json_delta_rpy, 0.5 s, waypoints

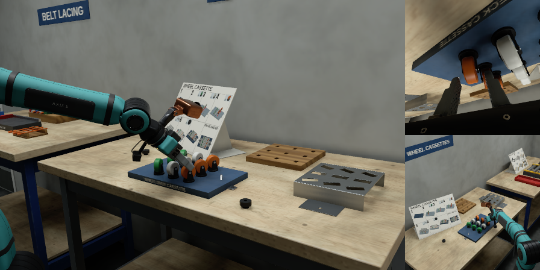R 568 -115 75, 65 -3 -76, 5 100 0, 40. Camera 89 -1094 420, 47 85 -23, 87 -49 -4

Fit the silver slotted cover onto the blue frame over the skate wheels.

{"arm": {"position": {"x": 53.8, "y": -46.0, "z": 51.3}, "rotation": {"roll": -1.1, "pitch": 7.6, "yaw": 4.1}, "grip": 0.82}}
